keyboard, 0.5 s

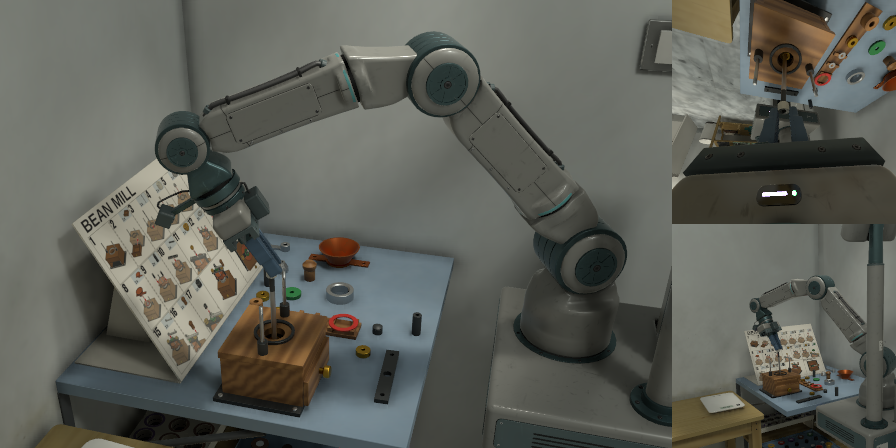R -91 550 948, 50 87 6, -13 0 99, 15. Camera 767, 0 46 89, 100 -1 0

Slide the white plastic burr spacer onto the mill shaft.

> a1 f19 w7 k1 q1 x15
